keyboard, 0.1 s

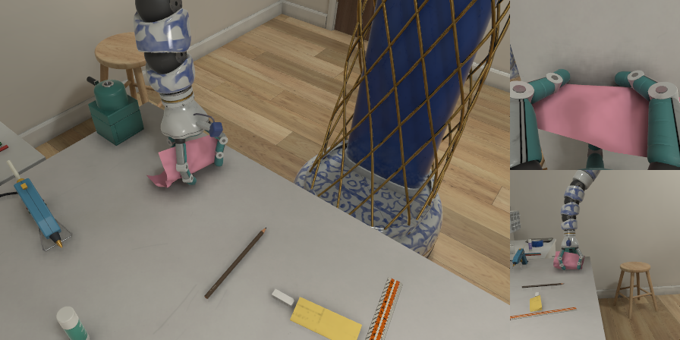R -115 598 630, 15 98 -13, -94 10 -33, 63, tips 0 -44 147, 32 18 147, -32 19 145. Camera 618, 0 69 72, 100 -1 0

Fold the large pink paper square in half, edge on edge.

> a1 r1 k2 l2 z8 middle -1 1 1
